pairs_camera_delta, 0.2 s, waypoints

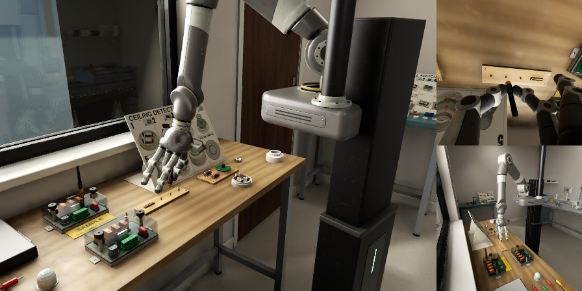R -160 104 1124, -23 92 32, -52 16 -84, 7, tips 0 -16 175, 30 97 175, 0 15 178, -30 95 176. Base. Camera 550, 1 -95 -32

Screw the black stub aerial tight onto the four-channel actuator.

position x=-49 y=+9 z=-106 rotation rx=+12.0 ry=-39.4 rz=+3.6 grip=-7 thumb thumb_x=+0 thumb_y=+18 thumb_z=-9 index index_x=+0 index_y=-3 index_z=+1 middle middle_x=+0 middle_y=-29 middle_z=-14 ring ring_x=+0 ring_y=-1 ring_z=+0 | base forward=+0 left=+0 turn_left=+0.0
